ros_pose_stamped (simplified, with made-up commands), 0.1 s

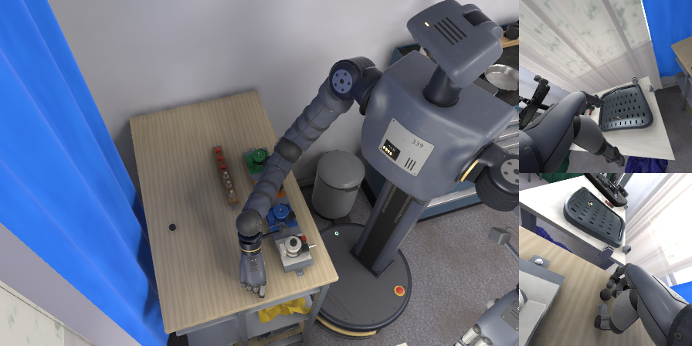R 527 -91 -4, 0 0 -100, 56 83 0, 19, tips 16 23 106, 17 70 107, 7 44 74, -10 40 66, -21 39 60. L 380 360 399, 0 0 -100, -100 0 0, 96, tips 15 12 123, 21 -106 124, 4 -106 125, -13 -107 122, -28 -104 102. Base. Camera 809 235 1199, -38 -43 -82, -75 66 0
right_pose: {position: {x: 0.5271, y: -0.0914, z: -0.0038}, orientation: {x: -0.295, y: -0.955, z: 0.000, w: 0.001}}
right_gripper: {position: 0.0191}
right_thumb: {thumb_x: 0.0164, thumb_y: 0.0230, thumb_z: 0.1065}
right_index: {index_x: 0.0171, index_y: 0.0705, index_z: 0.1073}
right_middle: {middle_x: 0.0066, middle_y: 0.0438, middle_z: 0.0739}
right_ring: {ring_x: -0.0100, ring_y: 0.0403, ring_z: 0.0662}
right_little: {little_x: -0.0212, little_y: 0.0392, little_z: 0.0597}
left_pose: {position: {x: 0.3796, y: 0.3604, z: 0.3995}, orientation: {x: 0.707, y: -0.707, z: 0.000, w: 0.001}}
left_gripper: {position: 0.0960}
left_thumb: {thumb_x: 0.0151, thumb_y: 0.0120, thumb_z: 0.1231}
left_index: {index_x: 0.0211, index_y: -0.1057, index_z: 0.1242}
left_middle: {middle_x: 0.0040, middle_y: -0.1062, middle_z: 0.1253}
left_ring: {ring_x: -0.0125, ring_y: -0.1069, ring_z: 0.1215}
left_little: {little_x: -0.0281, little_y: -0.1044, little_z: 0.1022}
base: {forward: 0.0000, left: 0.0000, turn_left: 0.000}

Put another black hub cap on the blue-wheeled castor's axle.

right_pose: {position: {x: 0.5272, y: -0.0916, z: -0.0037}, orientation: {x: -0.295, y: -0.955, z: 0.000, w: 0.001}}
right_gripper: {position: 0.0124}
right_thumb: {thumb_x: 0.0174, thumb_y: 0.0280, thumb_z: 0.1065}
right_index: {index_x: 0.0170, index_y: 0.0655, index_z: 0.1073}
right_middle: {middle_x: 0.0066, middle_y: 0.0439, middle_z: 0.0740}
right_little: {little_x: -0.0209, little_y: 0.0393, little_z: 0.0593}
left_pose: {position: {x: 0.3796, y: 0.3601, z: 0.3996}, orientation: {x: 0.707, y: -0.707, z: 0.000, w: 0.000}}
